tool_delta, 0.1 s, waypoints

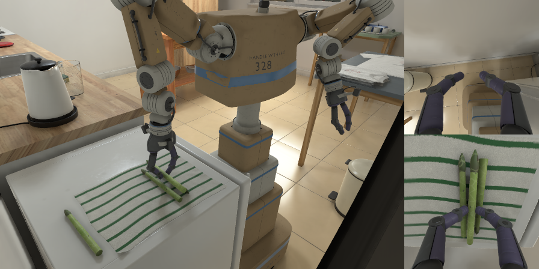R -107 517 647, 0 100 0, 72 0 70, 11, tips 0 -14 146, 0 14 146. L 532 472 861, 32 86 -39, -77 0 -63, 29, tips 0 23 146, 0 -23 147. Base. Camera 1409, 1 51 86, 100 -2 0

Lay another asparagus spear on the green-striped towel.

R501500508500500499489t500507497i500488495 L500499500501500501500t500500500i500500500 B500500501
